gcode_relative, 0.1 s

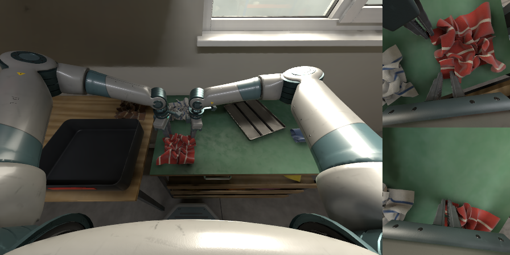R 546 -8 15, 0 7 -100, -99 -13 -1, 7. L 542 129 18, 0 -3 -100, -98 22 0, 23. Base. Head 0 52. Camera 131 1 616, 61 0 -79, 0 -100 0

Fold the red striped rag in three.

T1 G91 G1 X0.0 Y0.0 Z0.0 A0.0 B0.0 C0.0 S7.7
T2 G91 G1 X-0.2 Y-0.6 Z-1.0
